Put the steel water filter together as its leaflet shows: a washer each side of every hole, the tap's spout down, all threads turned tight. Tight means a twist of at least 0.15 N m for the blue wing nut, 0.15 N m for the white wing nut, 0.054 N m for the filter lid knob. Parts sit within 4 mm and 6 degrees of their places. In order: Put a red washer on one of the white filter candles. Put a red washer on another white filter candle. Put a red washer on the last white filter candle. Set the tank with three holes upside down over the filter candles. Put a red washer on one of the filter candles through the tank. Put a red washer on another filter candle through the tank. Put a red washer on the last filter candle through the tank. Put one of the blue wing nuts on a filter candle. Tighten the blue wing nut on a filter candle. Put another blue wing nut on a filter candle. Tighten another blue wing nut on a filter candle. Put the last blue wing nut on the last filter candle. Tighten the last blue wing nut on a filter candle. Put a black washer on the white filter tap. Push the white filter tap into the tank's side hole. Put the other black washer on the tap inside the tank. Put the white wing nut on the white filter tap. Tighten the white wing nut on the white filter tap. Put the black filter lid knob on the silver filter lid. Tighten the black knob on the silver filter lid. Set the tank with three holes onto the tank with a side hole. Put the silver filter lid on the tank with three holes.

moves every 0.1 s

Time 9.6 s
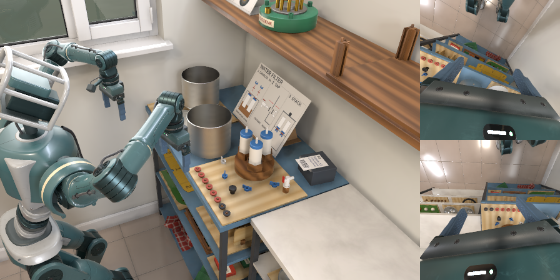C536 R474693491501600500437500577110e445651422 L410695566500600500437500578110e350654610

hold
L501500500
L503501501501500498500
L507502502501501496500
L512502504502502493500
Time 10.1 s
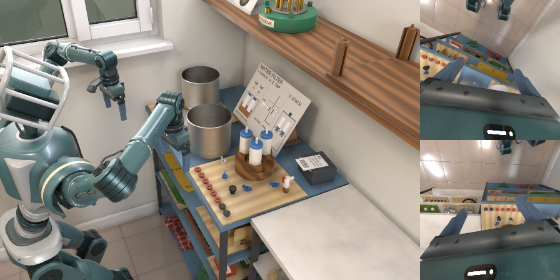C536 R474693491501600501437500577110e445651422 L411695567503600501437501578110e350654611

L518502506504503491500e498498499
L523501508505503488500e497496498
L527500509507505485500e497496498
L531499511508507483500e497497499
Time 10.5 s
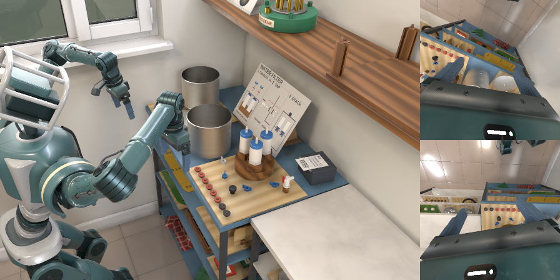C536 R474693491501600501437500577110e445651422 L421696570520598507442506581110e350653610

L535496512509509481500e497497499
L538491512511511479500e496497499
L539487511514513477500e496497499
L540482509516515476500e496497499
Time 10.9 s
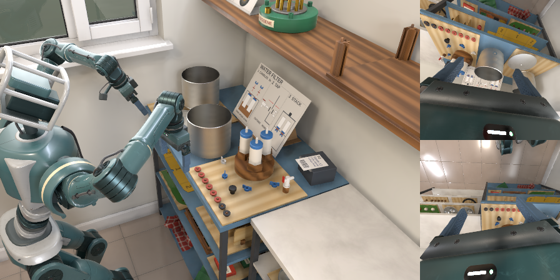C536 R474693491501600500437500577110e445651422 L436693575549586516458507590110e348652610

L540477506518518476500e495496499
L538473500521522476500e494496499
L534470494523525476500e494496498
L529469486526527476500e494496498
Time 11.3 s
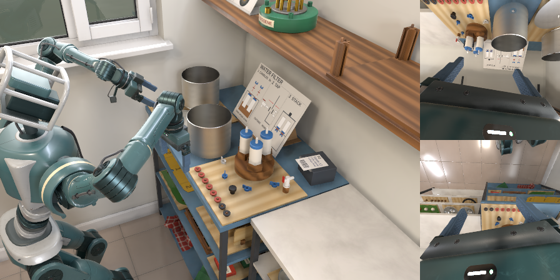C536 R474693491501600501437500577110e445651422 L452682575580558517487489598110e347650609

L523469478528529477500e494495498
L515473469531532479500e494495498
L506479463532533481500e494496499
L498488457534534483500e494497499
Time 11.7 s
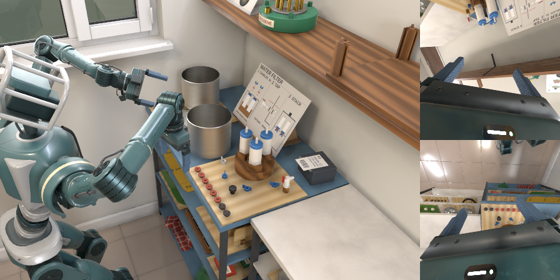C536 R474693491501600501436500577110e445651422 L459671563596527495519447583110e344648608

L489498453536535486500e494497498
L481509453537536488500e494497498
L473520455537537490500e494496499
L466532461538537492500e494496499
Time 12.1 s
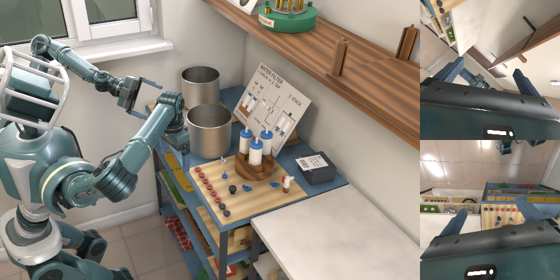C536 R474693491501600501437500577110e445651422 L453673546590521463535414536110e342646607

L461541469538537494500e494497498
L457549478537536497500e494497498
L454553489537534499500e494496497
L452555500536533500500e494496498
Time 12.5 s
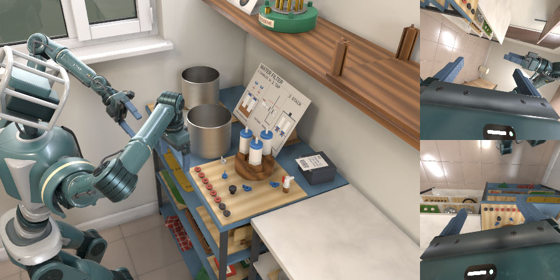C536 R474693491501600500437500577110e445651422 L434694534561548437527413460110e339645606

L453554511535531502500e495497498
L455551520533529504500e496497497
L457546528532527506500e496497497
L460540534530525507500e496497497
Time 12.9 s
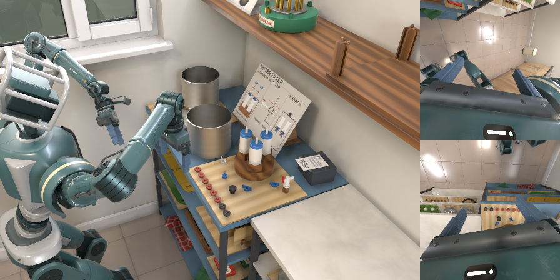C536 R474693491501600501437500577110e445651422 L415715542533579448502444417110e337644605

L464534537528523507500e497497498
L468528539525520507500e497497498
L472521538523517507500e497497498
L476516535520515506500e497497497
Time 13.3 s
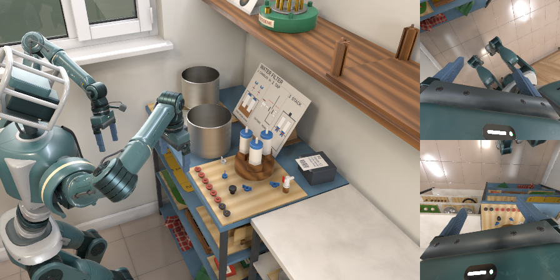C536 R474693491501600501436500577110e445651422 L402727556514595471481474405110e335643605

L481511532517513506500e498498497
L485508527515510505500e499498498
L488505522512508504500e500499499
L491503517509506504500e500498499
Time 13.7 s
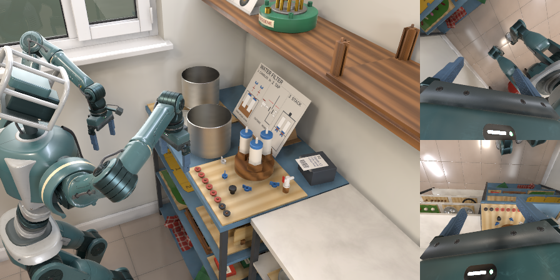C536 R474693491501600501436500577110e445651422 L394731570502600495465496407110e334642604

L495502511506503503500e500499499
L498501505503501501500e500499499
hold
hold
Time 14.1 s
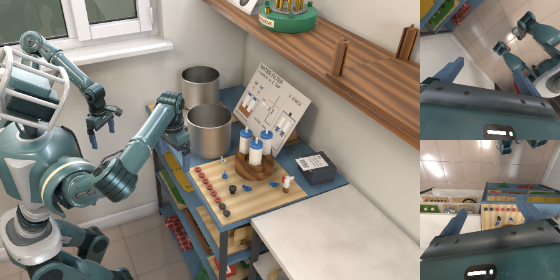C536 R474693491501600501436500577110e445651422 L392732573500600500462500408110e334642604

hold
B501500499
B506500491
B515499475
B525497458
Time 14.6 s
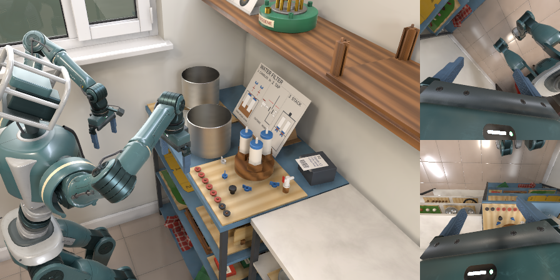C536 R474693489501600501438500578110e445651421 L395732573500600500460500408110e339642606

B534496444
B539495435
B541495431
B540495434
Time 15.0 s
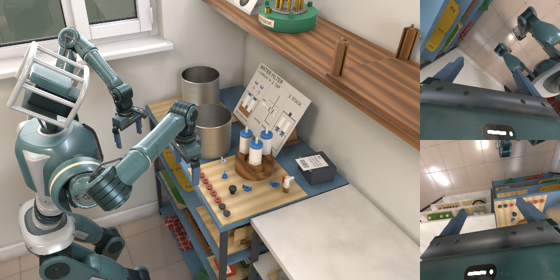C536 R485693475501600500454500589110e443651414 L423732572500600500443500418110e372642615

B535496442
B527497454
B517498470
hold
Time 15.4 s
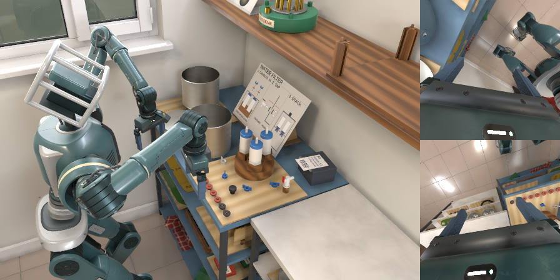C536 R490693464501600500466500594110e440651409 L442732568500600500433500426110e398642618

B501500498
B500500499
B502500496
B504500494
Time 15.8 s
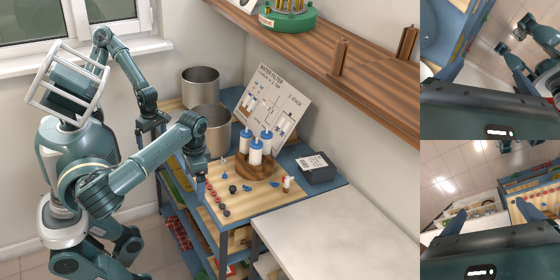C536 R490693462501600500468500595110e440651408 L443732568500600500432500427110e399642618

B506500492
B506500490
B507500489
B507499488
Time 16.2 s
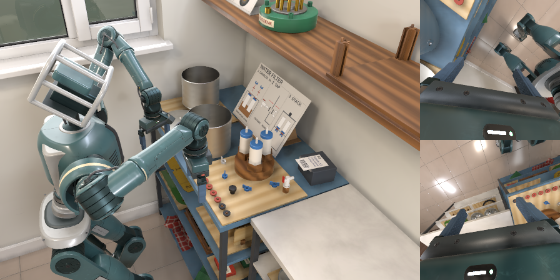C536 R491693460501600500470500595110e439651408 L447732567500600500430500429110e404642618

B508499487
B509499485
B510500484
B510499484
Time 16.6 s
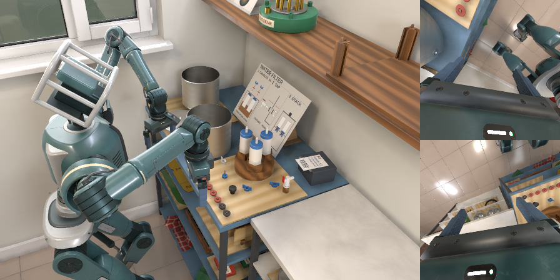C536 R493693456501600500474500597110e438651406 L453732565500600500427500432110e413642618

B510499483
B511499482
B511499482
B511499482
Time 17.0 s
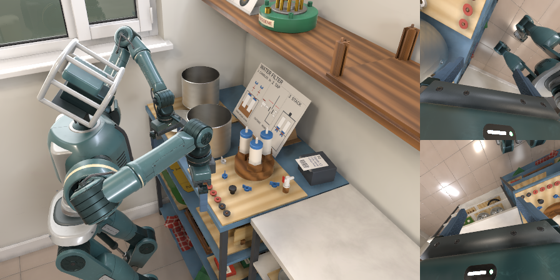C536 R494693452501600500479500598110e437651404 L460732562500600500424500436110e422642617

B511499482
B511500482
B510499482
B510499483
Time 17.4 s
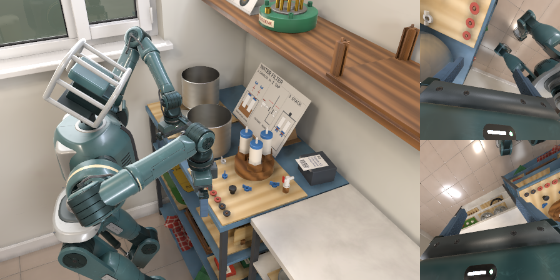C536 R495693448501600500484500599110e436651403 L466732560500600500421500439110e432642616

B510499484
B509500485
B508500486
B508499487
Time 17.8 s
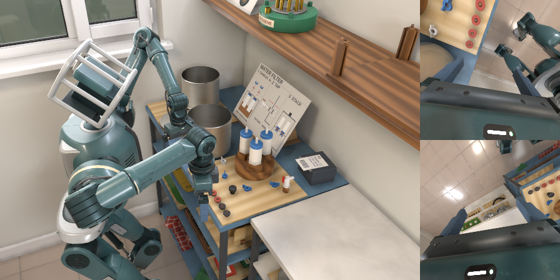C536 R496693443501600500489500599110e434651401 L472732556500600500418500443110e440642614

B508499488
B507499489
B505500490
B504500492
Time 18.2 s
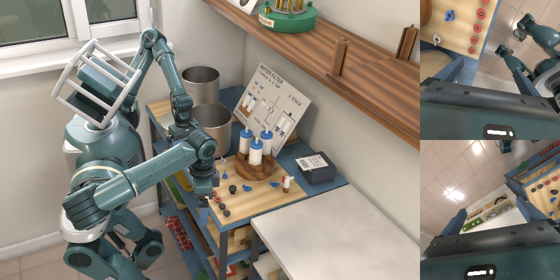C536 R496693440501600500492500600110e433651400 L477732554500600500416500446110e447642613

B503500494
B503500496
hold
hold
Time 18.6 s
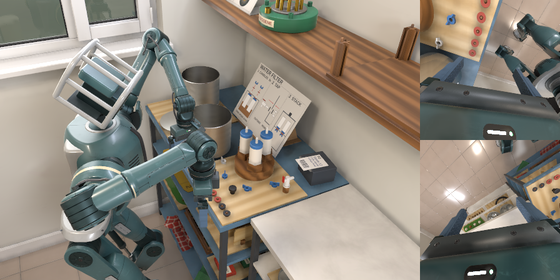C536 R496693439501600500494500600110e433651400 L478732553500600500415500447110e449642612

B500500499
hold
B502500497
B503499497
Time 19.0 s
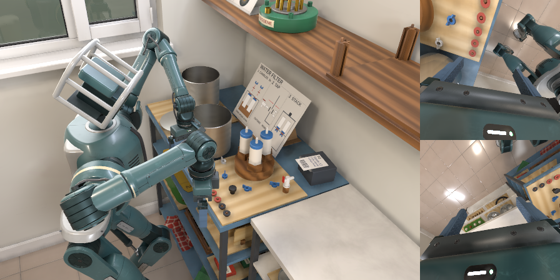C536 R496693439501600500494500600110e433651400 L478732553500600500415500447110e449642612

B503499495
B503500495
B503500494
B504500494
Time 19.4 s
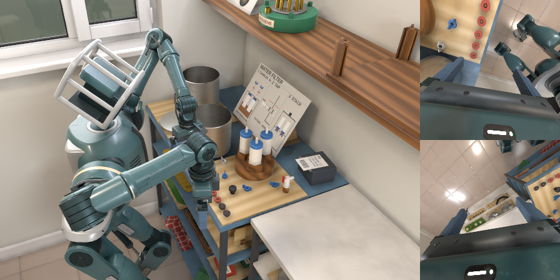C536 R496693437501600500495500600110e432651399 L480732552500600500414500449110e452642612

B504500493
B505500492
B505499492
B505499491
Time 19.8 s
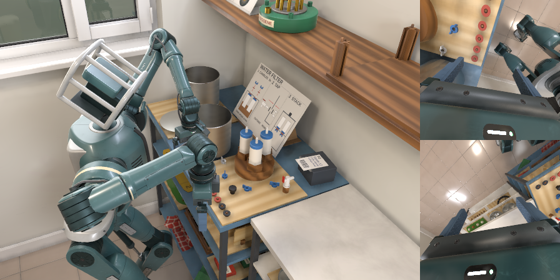C536 R496693435501600500497500600110e432651399 L483732550500600500413500450110e456642610

B505500491
B506500491
B506500491
B505499491
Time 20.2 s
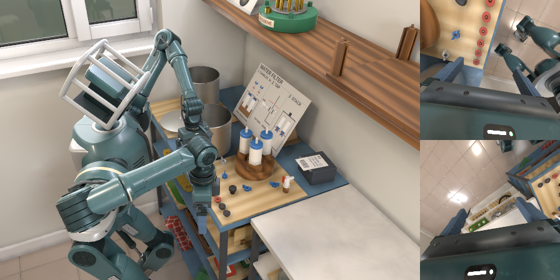C536 R497693433501600500500500600110e431651398 L486732548500600500412500453110e461642609

B505500491
B505500492
B505500492
B505499492
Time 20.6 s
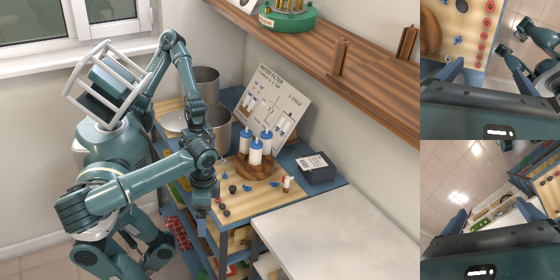C536 R497693431501600500503500600110e430651398 L489732546500600500411500455110e466642608

B505499492
B504500493
B503500494
B503500495
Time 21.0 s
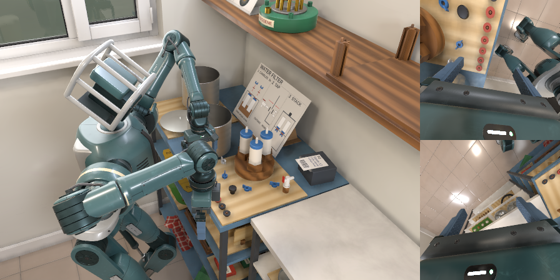C536 R497693428501600500505500600110e429651397 L492732544500600500410500457110e469642606

B503500496
B502500497
B501500497
hold
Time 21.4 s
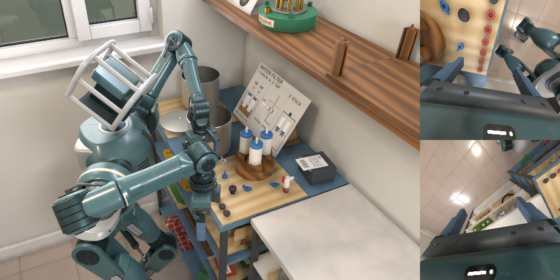C536 R497693428501600500506500600110e429651397 L493732543500600500409500458110e471642606

hold
hold
R500498500 L500499500
R500493500e500493500 L500493500e500493500
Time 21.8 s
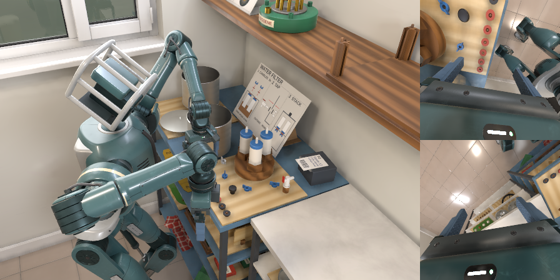C536 R496692427501600500506500600110e429651397 L493731543500600500409500458110e471642606

R500487500e500486500 L500486500e500486500
R500484500e500483500 L500484500e501482500
R500488500e500488500 L500488500e501487500
hold
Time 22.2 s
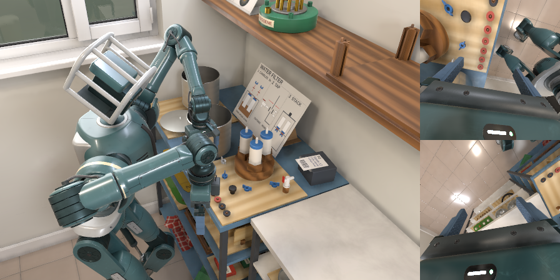C536 R496687427501600500506500600110e429645397 L493726543500600500409500458110e471636606

hold
hold
hold
L511500497500498500495e509506499
